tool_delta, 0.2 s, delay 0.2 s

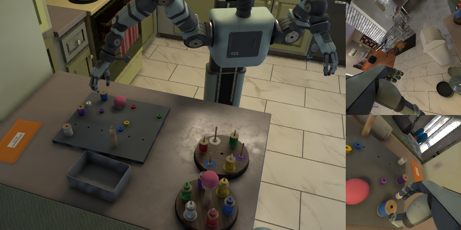R -296 824 1128, 0 100 0, -70 0 -71, 42, tips 13 12 105, 20 67 105, 5 67 106, -8 34 55. L 512 629 990, 0 100 0, -38 0 92, 81, tips 13 10 103, 18 -89 104, 3 -89 105, -11 -90 102. Base. Camera 910, 0 66 75, 100 0 0

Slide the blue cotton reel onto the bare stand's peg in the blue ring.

R502499500500500500501t500500500i500500500m500500500r500500499 L500500500 B500500500
